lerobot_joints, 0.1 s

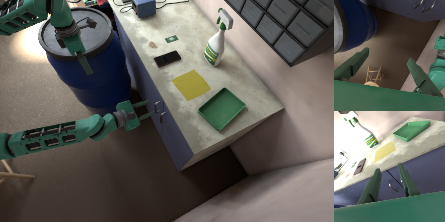R joints 9 -47 44 86 61 -20 143, 504 -256 423, 95 10 -29, 2 -96 -27, 43. L joints -39 -35 95 56 69 -159 108, 329 -26 564, 0 0 -100, 0 -100 0, 104. Torso joints 264. Base. Camera 381 -584 1106, 23 37 -90, 89 -45 4
{"right_j1.pos": 9.1, "right_j2.pos": -47.5, "right_j3.pos": 44.0, "right_j4.pos": 86.4, "right_j5.pos": 60.7, "right_j6.pos": -20.2, "right_j7.pos": 142.6, "right_grip.pos": 41, "left_j1.pos": -38.6, "left_j2.pos": -34.8, "left_j3.pos": 95.4, "left_j4.pos": 56.0, "left_j5.pos": 69.3, "left_j6.pos": -158.7, "left_j7.pos": 107.9, "left_grip.pos": 100, "t1.pos": 263.6, "forward.pos": 0.0, "left.pos": 0.0, "turn_left.pos": 0.0}

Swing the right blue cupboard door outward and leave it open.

{"right_j1.pos": 11.2, "right_j2.pos": -48.5, "right_j3.pos": 49.4, "right_j4.pos": 85.0, "right_j5.pos": 53.1, "right_j6.pos": -33.6, "right_j7.pos": 144.1, "right_grip.pos": 41, "left_j1.pos": -38.6, "left_j2.pos": -34.9, "left_j3.pos": 95.5, "left_j4.pos": 56.0, "left_j5.pos": 69.4, "left_j6.pos": -158.7, "left_j7.pos": 108.0, "left_grip.pos": 100, "t1.pos": 263.5, "forward.pos": 0.0, "left.pos": 0.0, "turn_left.pos": 0.0}
